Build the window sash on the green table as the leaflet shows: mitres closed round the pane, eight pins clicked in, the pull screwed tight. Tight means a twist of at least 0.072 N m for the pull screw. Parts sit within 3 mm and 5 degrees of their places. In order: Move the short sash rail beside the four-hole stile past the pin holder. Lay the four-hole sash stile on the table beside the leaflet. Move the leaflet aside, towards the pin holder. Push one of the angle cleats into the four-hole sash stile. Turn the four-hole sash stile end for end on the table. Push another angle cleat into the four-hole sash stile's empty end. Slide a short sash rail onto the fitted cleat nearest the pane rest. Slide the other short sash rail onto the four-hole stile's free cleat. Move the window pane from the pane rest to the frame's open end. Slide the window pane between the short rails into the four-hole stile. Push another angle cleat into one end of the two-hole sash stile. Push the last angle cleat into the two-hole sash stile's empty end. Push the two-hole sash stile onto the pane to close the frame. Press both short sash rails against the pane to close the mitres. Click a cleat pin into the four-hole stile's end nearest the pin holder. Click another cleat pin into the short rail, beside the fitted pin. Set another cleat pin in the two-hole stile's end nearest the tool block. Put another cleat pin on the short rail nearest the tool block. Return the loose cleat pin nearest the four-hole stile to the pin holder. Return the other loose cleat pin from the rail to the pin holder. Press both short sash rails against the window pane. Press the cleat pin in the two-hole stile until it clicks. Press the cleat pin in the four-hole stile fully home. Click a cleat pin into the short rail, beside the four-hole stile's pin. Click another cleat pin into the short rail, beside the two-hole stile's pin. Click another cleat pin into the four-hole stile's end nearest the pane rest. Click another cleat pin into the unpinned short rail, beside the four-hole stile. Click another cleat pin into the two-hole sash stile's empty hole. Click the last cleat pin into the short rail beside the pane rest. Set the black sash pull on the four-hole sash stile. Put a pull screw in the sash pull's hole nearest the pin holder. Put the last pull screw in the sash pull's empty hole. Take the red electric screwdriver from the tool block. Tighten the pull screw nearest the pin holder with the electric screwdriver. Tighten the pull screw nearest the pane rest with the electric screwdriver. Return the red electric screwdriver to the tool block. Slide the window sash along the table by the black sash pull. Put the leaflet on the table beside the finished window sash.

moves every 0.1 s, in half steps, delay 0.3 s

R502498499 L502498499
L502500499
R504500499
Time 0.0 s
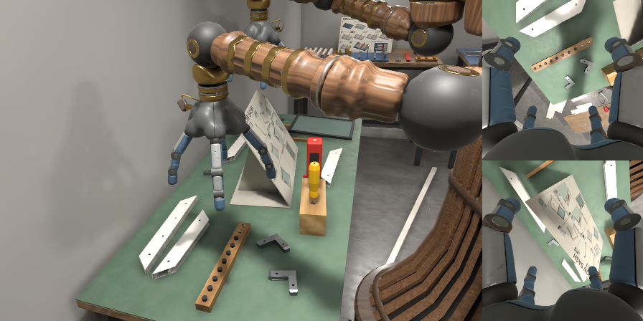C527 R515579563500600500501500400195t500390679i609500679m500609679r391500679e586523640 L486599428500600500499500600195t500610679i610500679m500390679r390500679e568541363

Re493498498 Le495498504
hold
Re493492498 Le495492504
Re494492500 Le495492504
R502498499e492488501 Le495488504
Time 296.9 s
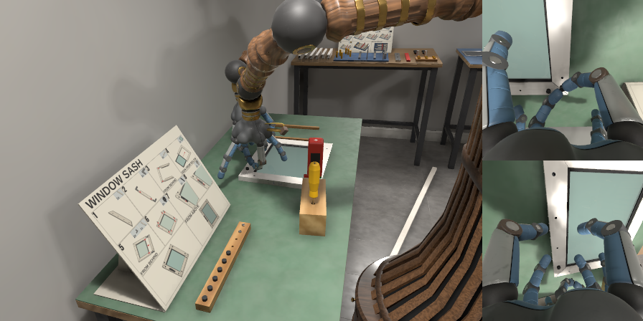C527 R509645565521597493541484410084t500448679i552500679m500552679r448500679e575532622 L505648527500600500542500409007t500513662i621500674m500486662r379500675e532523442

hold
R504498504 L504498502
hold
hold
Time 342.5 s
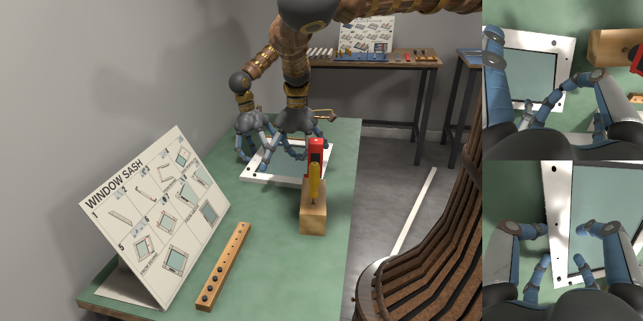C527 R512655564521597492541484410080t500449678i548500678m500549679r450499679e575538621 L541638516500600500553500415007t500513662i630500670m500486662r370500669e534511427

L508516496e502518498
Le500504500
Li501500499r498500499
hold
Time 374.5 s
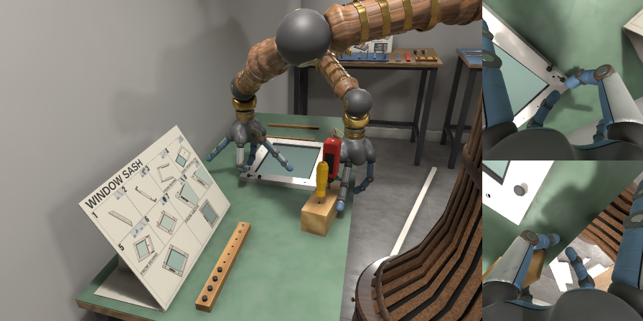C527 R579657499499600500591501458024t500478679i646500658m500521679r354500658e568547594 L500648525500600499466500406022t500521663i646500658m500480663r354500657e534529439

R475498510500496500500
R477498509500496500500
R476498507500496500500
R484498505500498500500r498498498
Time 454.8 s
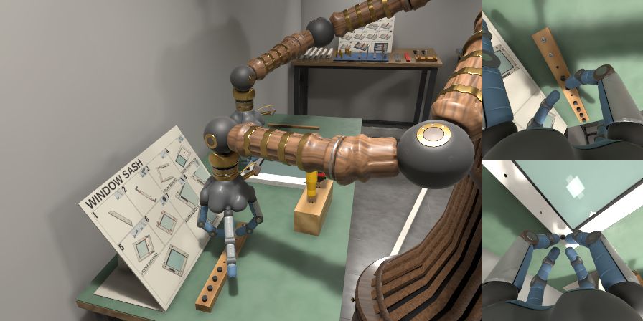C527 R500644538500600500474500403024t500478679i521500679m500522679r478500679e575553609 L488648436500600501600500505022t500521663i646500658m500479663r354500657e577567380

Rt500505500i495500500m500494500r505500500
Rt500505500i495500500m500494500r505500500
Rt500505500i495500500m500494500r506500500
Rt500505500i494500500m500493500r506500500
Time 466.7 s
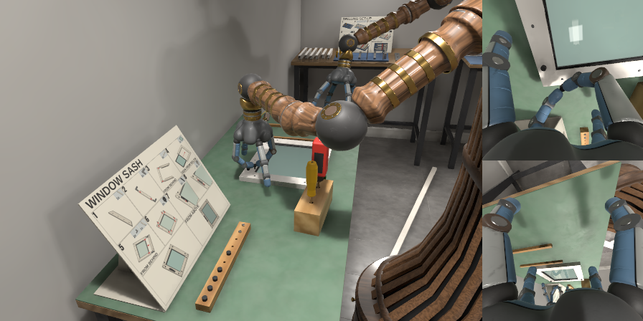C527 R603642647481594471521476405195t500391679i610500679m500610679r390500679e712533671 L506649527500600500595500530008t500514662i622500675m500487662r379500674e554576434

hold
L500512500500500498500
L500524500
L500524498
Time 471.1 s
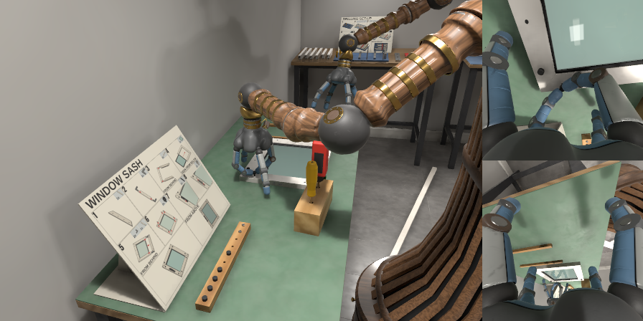C527 R603642647481594471521476405195t500391679i610500679m500610679r390500679e712533671 L505655526499600500595501530007t500513662i621500675m500486662r379500674e555578434

hold
hold
hold
L502504498t500496497i501500499m499508495
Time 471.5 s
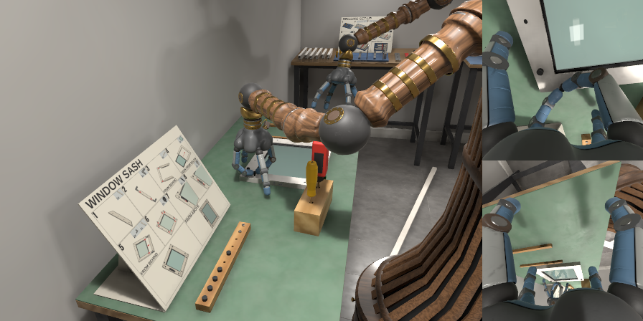C527 R603642647481594471521476405195t500391679i610500679m500610679r390500679e712533671 L505656526499600500595501530007t500513662i621500675m500486662r379500674e556579434

L502506498t500494496i499500500m499511493r501500501
L502508500i498500501r503500502
L502508500t500494496i496500502r504500502
L502506498
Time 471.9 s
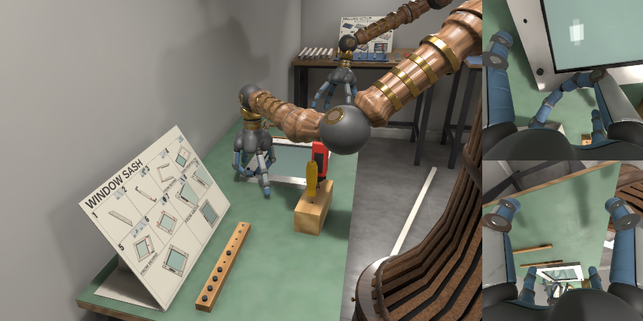C527 R603642647481594471521476405195t500391679i610500679m500610679r390500679e712533671 L505656526499600500595501530006t500513661i621500674m500487662r379500674e556579434

Li497500502r503500501
hold
hold
Lt500497499m500506497
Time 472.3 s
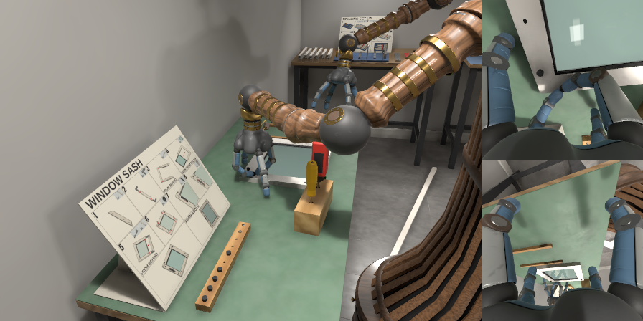C527 R603642647481594471521476405195t500391679i610500679m500610679r390500679e712533671 L505657526499600500595501530006t500512661i617500676m500487661r383500676e556579435

Lt500500501i501500499m500501500r499500500
Lt500501500m500499500
Lt500502500m500499500
Lt500503500m500498500
Lt500503500m500497500
Lt500503500m500497500
Li502500499r498500499
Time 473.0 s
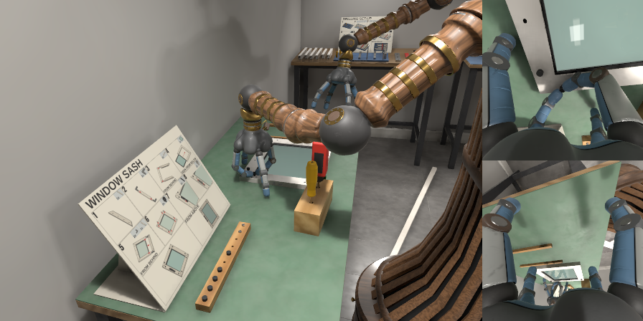C527 R603642647481594471521476405195t500391679i610500679m500610679r390500679e712533671 L505657526499600500595501530009t500514661i617500676m500486662r383500677e556579435

Lt500502501i514500493m500498501r485500492
Lt500502501i520500488r483500490
L502494498i519500488m500498501r484500490
L500482496t500501501i515500489r487500490
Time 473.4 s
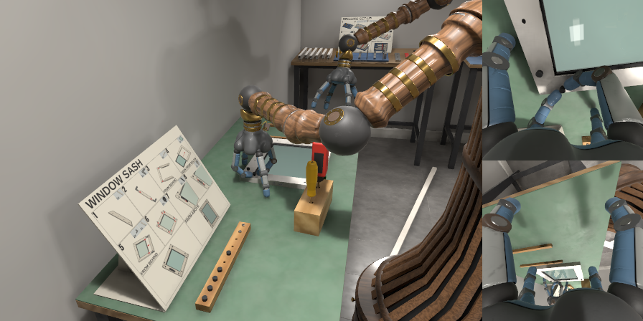C527 R603642647481594471521476405195t500391679i610500679m500610679r390500679e712533671 L505657526499600500595501530015t500517661i617500676m500482662r383500677e556579435

L500474496500500498500i510500492r488500491e488486501
L500474496i506500495r491500493e488484501
L500480498
Lr498500498
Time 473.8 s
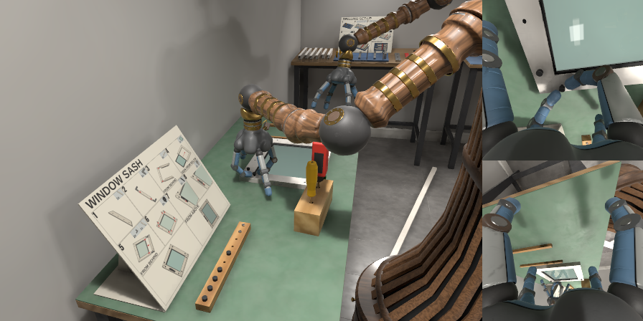C527 R603642647481594471521476405195t500391679i610500679m500610679r390500679e712533671 L505656526499600500595501530019t500519662i639500663m500481663r363500665e556579434

Li501500499
hold
Lr497500497
L494498494
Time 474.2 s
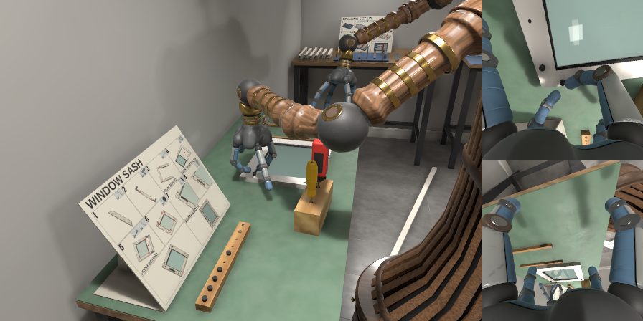C527 R603642647481594471521476405195t500391679i610500679m500610679r390500679e712533671 L505652526500600500595500530020t500520663i645500658m500480663r355500659e554577434

L479500489502498500500
L475506490
L486514493
L498518496
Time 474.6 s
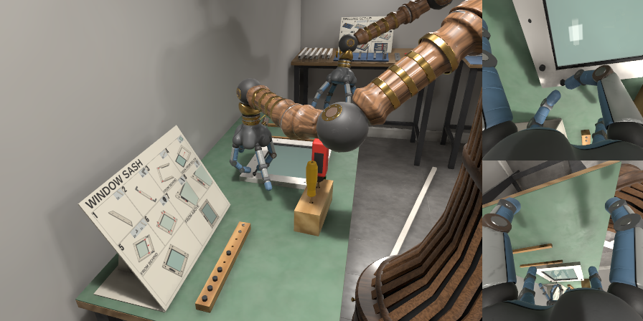C527 R603642647481594471521476405195t500391679i610500679m500610679r390500679e712533671 L504652526500600500595500530020t500520663i646500658m500480663r357500660e554577434

L504516498
L504516496t500502502
L502520496
L502522496t500504505
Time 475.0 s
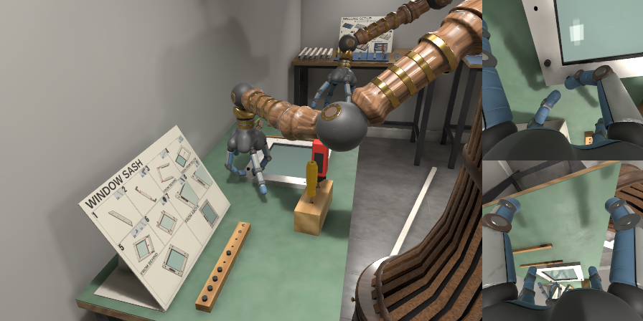C527 R603642647481594471521476405195t500391679i610500679m500610679r390500679e712533671 L501654525501600501595499531018t500518661i646500658m500480663r357500660e554577435

L502524496t500505506
L502520494t500506507
L502520494t500508508
L500514494t500509510
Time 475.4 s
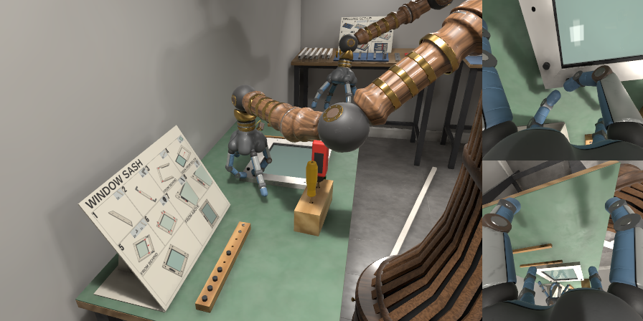C527 R603642647481594471521476405195t500391679i610500679m500610679r390500679e712533671 L501657525501600501595499531016t500516658i646500658m500480663r357500660e555578435

L498502494e494494500
L500492494t500510511
L504484496t500510510
L516480499
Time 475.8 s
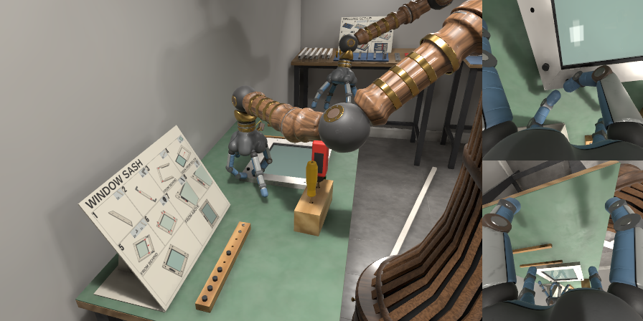C527 R603643647481594471521476405195t500391679i610500679m500610679r390500679e712533671 L501657525501600501595499530016t500516658i646500658m500480663r357500660e555578435

L528482504
L528488506t500498498
Lt500494494
Lt500494494
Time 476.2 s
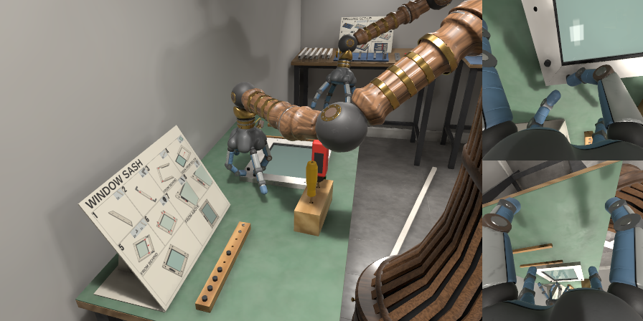C527 R603643647481594471521476405195t500391679i610500679m500610679r390500679e712533671 L502654525501600501595499531026t500526669i646500658m500480663r357500660e554577434

Lt500496496
hold
hold
hold
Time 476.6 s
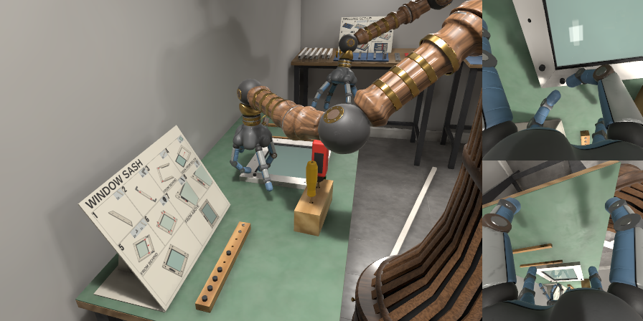C527 R603642647481594471521476405195t500391679i610500679m500610679r390500679e712533671 L505652526500600500595500531022t500522665i646500658m500480663r357500660e555578433

L504508502
L504520504
L504522502
L502518498
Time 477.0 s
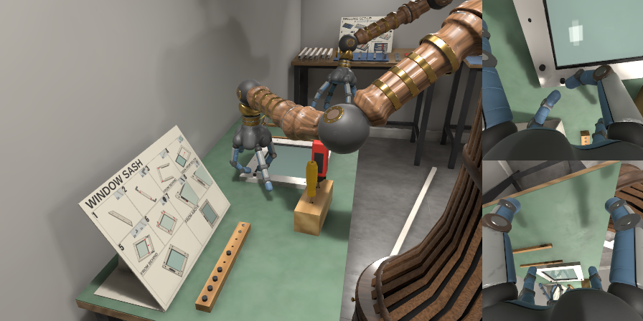C527 R603642647481594471521476405195t500391679i610500679m500610679r390500679e712533671 L505652526500600500595500531020t500520663i646500658m500480663r357500660e555578433

L502510498
hold
hold
Lt500497500m500503500r497500498
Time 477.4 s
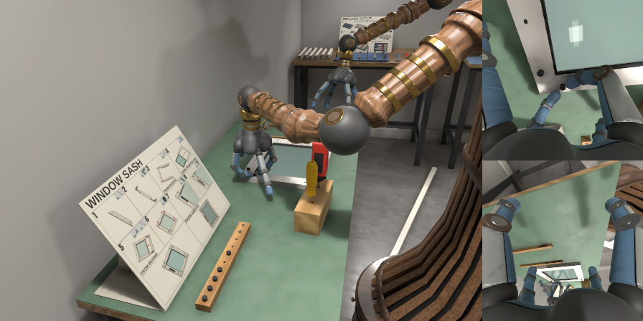C527 R603642647481594471521476405195t500391679i610500679m500610679r390500679e712533671 L505657527500600500595500531020t500520663i646500658m500480663r357500660e556579435

Lt500495500m500505500
Lt500495500
Lt500495500m500505500
Lt500495500m500505500
Lt500497500m500505500
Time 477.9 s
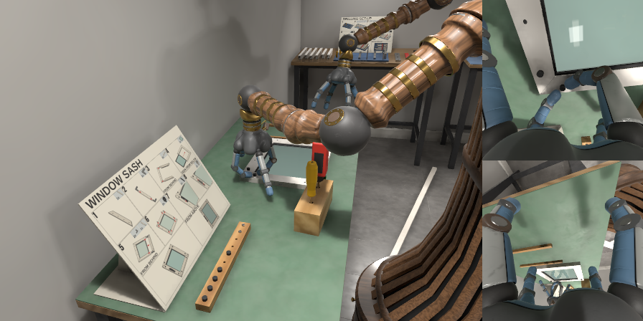C527 R603642647481594471521476405195t500391679i610500679m500610679r390500679e712533671 L505657527500600500595500531015t500517663i646500658m500482663r355500659e556579435

Lt500499498i499500501m500502498r501500501
Li496500504r504500504
Li495500505r506500505
L502496498i493500505r506500505
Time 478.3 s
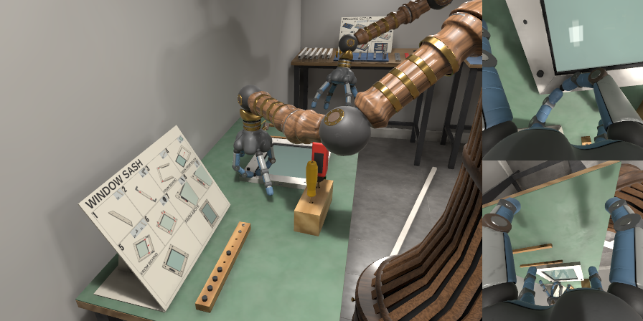C527 R603642647481594471521476405195t500391679i610500679m500610679r390500679e712533671 L505657527500600500595500531007t500513664i646500658m500486664r354500657e556579435

L502490498i498500502r503500502e490488503
L502484498i499500501r503500502e490486503
L502480498i498500502
L502472498i499500500r502500502
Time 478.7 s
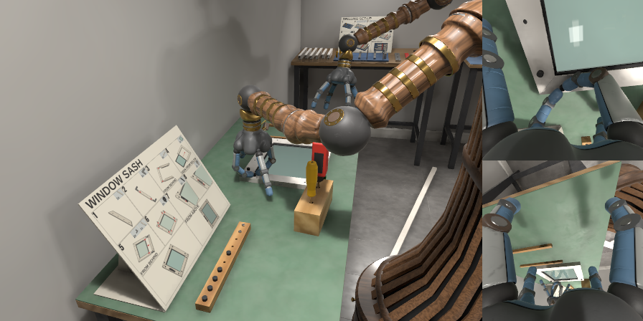C527 R603643647481594471521476405195t500391679i610500679m500610679r390500679e712533671 L505657527500600500595500531008t500514663i641500662m500486663r360500662e556579435

L500466498i501500499
L500476498t500496501i508500493m500504501r492500493
Li509500492
Lt500496501m500504501
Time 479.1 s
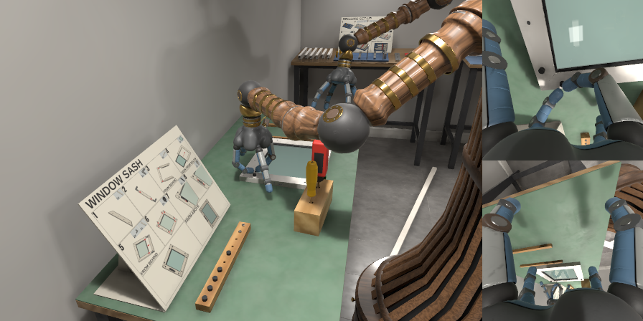C527 R603642647481594471521476405195t500391679i610500679m500610679r390500679e712533671 L506653527500600500595500531005t500513662i638500664m500488662r362500664e555577434

Lt500500499m500501500
Lt500499499i502500498m500502498r502500502
Lt500498499i501500499m500503498r503500503
Li500500499r504500504
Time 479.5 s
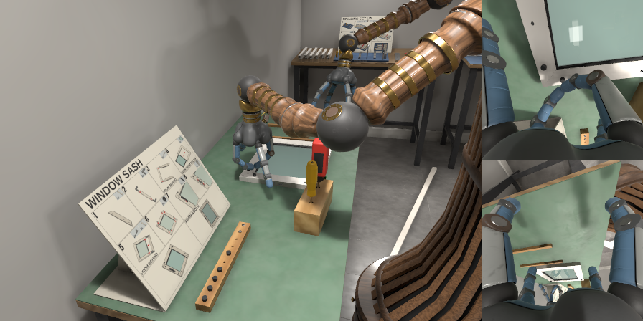C527 R603642647481594471521476405195t500391679i610500679m500610679r390500679e712533671 L505650527500600500595500531000t500509663i642500661m500491663r355500658e554576434

Li500500499r505500504
L499488488500504500500t500501499i504500497m500500499r503500502
L496474472500508500500t500506500i508500493m500494500r499500499
L491468446500514500500t500511500m500489500r494500495
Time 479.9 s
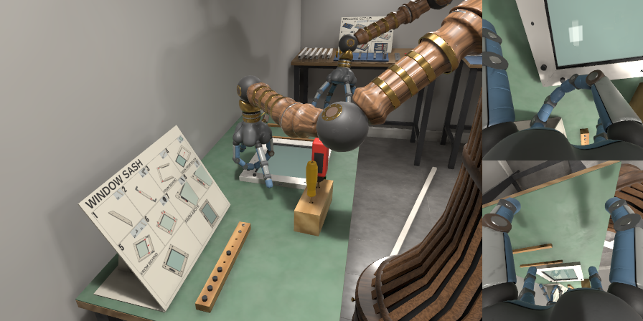C527 R603642647481594471521476405195t500391679i610500679m500610679r390500679e712533671 L505650527500600500595500531000t500508663i639500664m500492663r358500661e554576434

L487472417500524500500t500511501i505500496m500489501r494500495e504482438
L481474397500530500500i505500496e507476423
L479474387500532500500i504500496e511472419
L479478385500534498500i502500498e515472421
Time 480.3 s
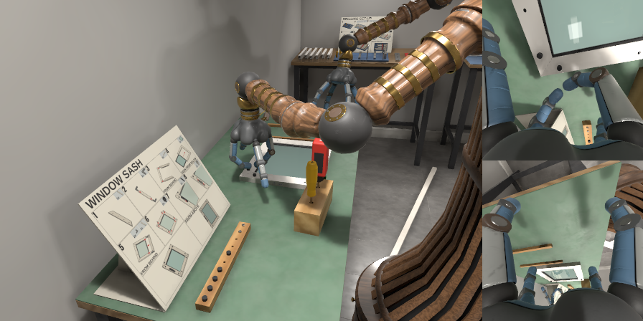C527 R603643647481594471521476405195t500391679i610500679m500610679r390500679e712533671 L504645518500600500598500522012t500516663i642500661m500485662r357500660e554575428

L479482383500534498500i503500498e517472425
L479488383498534498500i504500496e522472429
L476492381498534500500i502500498e524472432
L479500383500534500500e526474436
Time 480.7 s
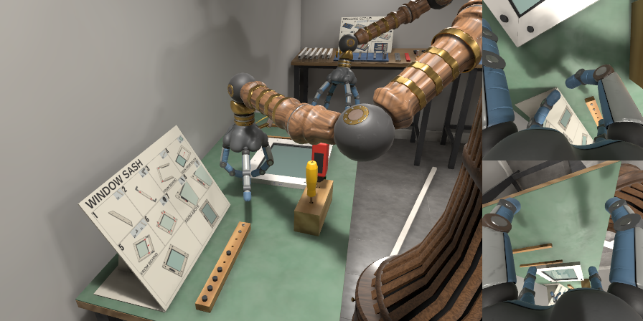C527 R603642647481594471521476405195t500391679i610500679m500610679r390500679e712533671 L499640494500600501600500496022t500521663i643500660m500480663r354500658e558570409

L478504381500534500500e526476440
L479512383500534498500e527478448
L477518383498534500500e525480454
L479526387498534500500e526484460
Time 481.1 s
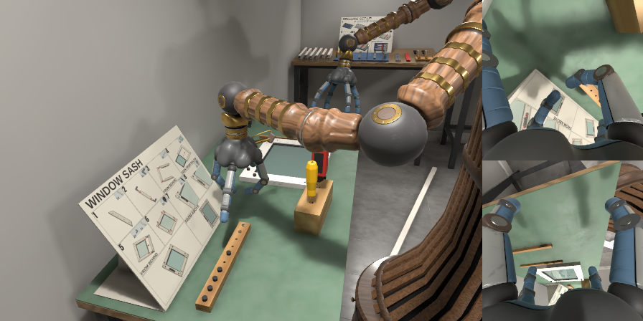C527 R603642647481594471521476405195t500391679i610500679m500610679r390500679e712533671 L494639468500600501595501469022t500521663i646500657m500480663r354500658e564564393

L479532387498534500500e524488466
L484540401500530500500e519496479
L487544423500522500500e513504489
L491542452498514502500e506508500
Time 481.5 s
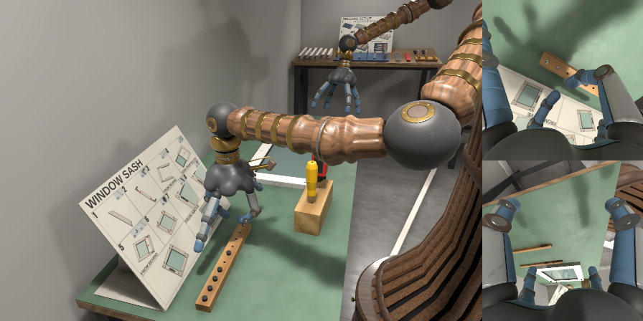C527 R603642647481594471521476405195t500391679i610500679m500610679r390500679e712533671 L488644443500600500583500445022t500521663i646500657m500480663r354500657e571560381

L499538482
L502530498
L502522502
L502512500
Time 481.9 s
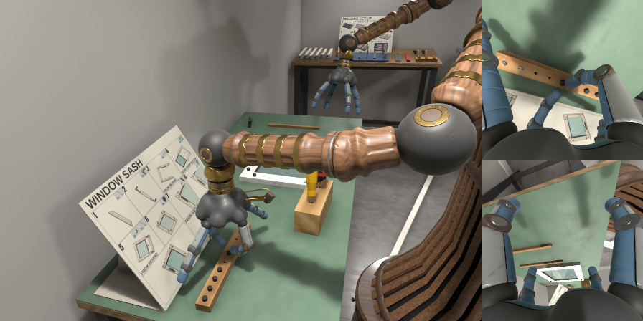C527 R603642647481594472521476405195t500391679i610500679m500610679r390500679e712533671 L486654428500600500574500433022t500521663i646500657m500480663r354500657e574560378

hold
hold
L502502500m501499501
L504498500
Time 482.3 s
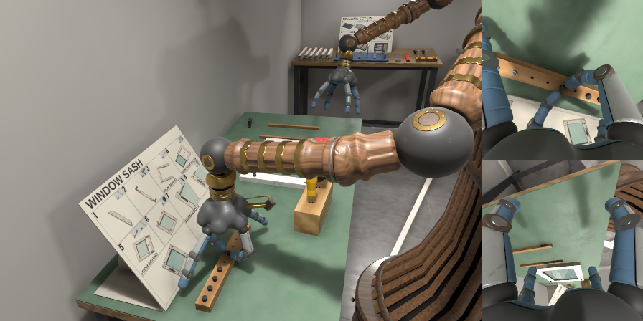C527 R603642647481594471521476405195t500391679i610500679m500610679r390500679e712533671 L486657428500600500574500433021t500521662i646500657m500480662r354500657e575562379

L504502500
L502506500
L502506500
hold
Lm500498501
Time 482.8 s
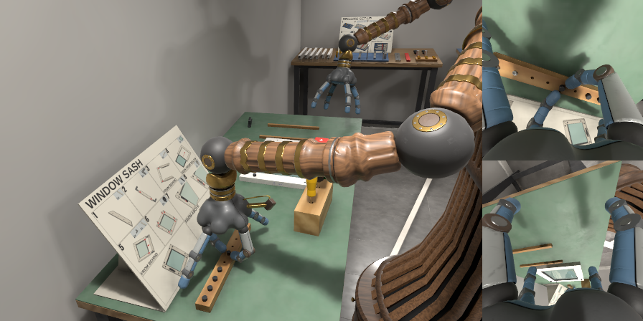C527 R603642647481594471521476405195t500391679i610500679m500610679r390500679e712533671 L486657428500600500574500433021t500521663i646500657m500480663r354500657e575562379

hold
Lt500498501m500501501
Lt500496501m500504501
hold
Lt500496501m500504501
Lt500496501m500504501
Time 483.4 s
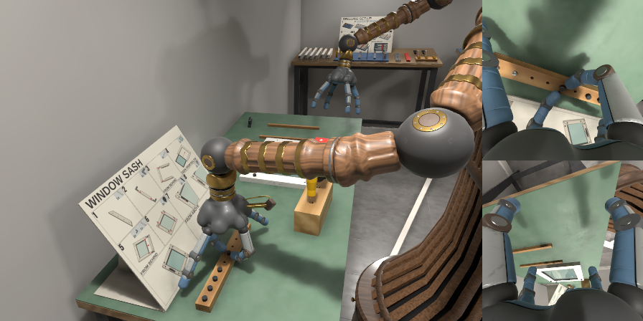C527 R603642647481594471521476405195t500391679i610500679m500610679r390500679e712533671 L486657428500600500574500433021t500520662i646500657m500480662r354500657e575562379

Lt500496501m500504501
Lt500501501m500501501
Lt500500499i498500501m500502498r501500501
Lt500498498i493500506m500504497r506500505
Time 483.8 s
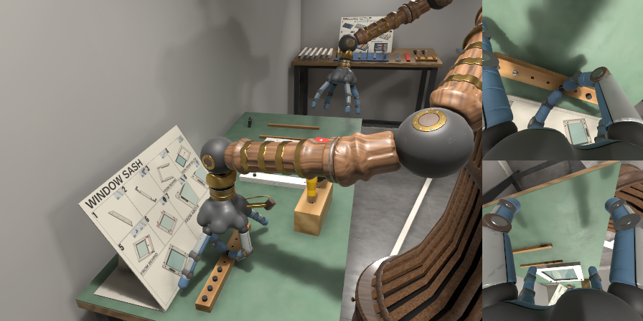C527 R603642647481594471521476405195t500391679i610500679m500610679r390500679e712533671 L486657429500600500574500433010t500514662i646500657m500485662r354500657e575562379

L504500500i492500506r508500506
L504490500i492500506r508500506
L502480498i492500506r508500506
L502468500i492500505r508500505
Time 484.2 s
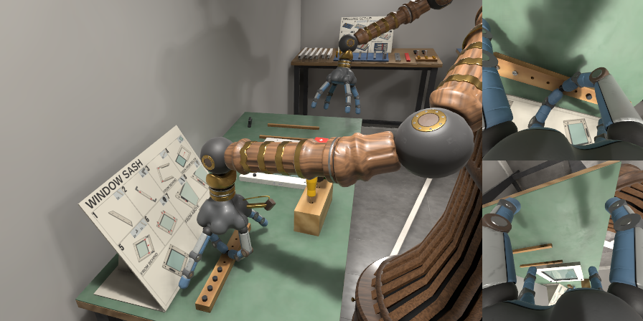C527 R603642647481594471521476405195t500391679i610500679m500610679r390500679e712533671 L486657429500600500574500433008t500513661i642500661m500486661r357500660e575562379

L503456512i492500505r508500505e490478495
L506452528i492500505r507500505
L510468560
L512488587i494500504r505500503
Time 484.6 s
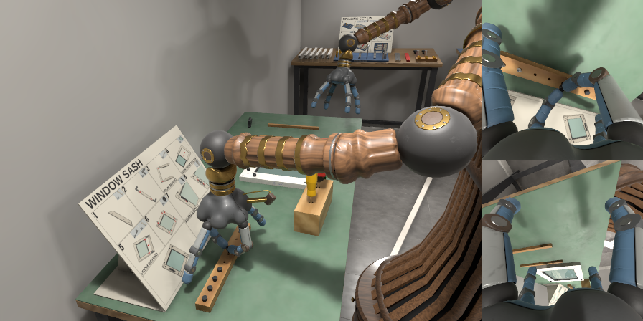C527 R603642647481594472521476405195t500391679i610500679m500610679r390500679e712533671 L486652429499600500574500433007t500513662i632500668m500486662r368500667e575561378

L516498601i495500503r507500504e467508542
L520498601e467506542
L528498596e472510540
L536498594e476516540
